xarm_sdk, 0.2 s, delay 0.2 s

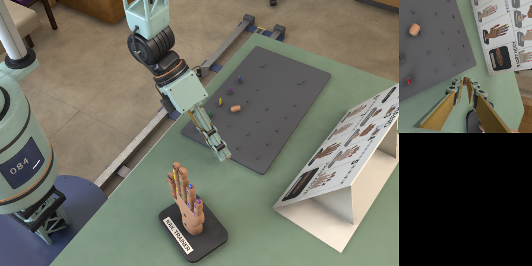R 615 295 61, 59 -5 -81, 70 -46 54, 15. Base. Camera 972 -275 968, -37 51 -78, 84 55 -5
arm.set_servo_cartesian([615.3, 295.2, 60.9, 146.1, -13.9, 65.7])
arm.set_gripper_position(71)
base.move(0.0, 0.0, 0.0)

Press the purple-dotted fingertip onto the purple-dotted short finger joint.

arm.set_servo_cartesian([608.1, 307.2, 62.6, 140.2, -2.9, 79.6])
arm.set_gripper_position(36)
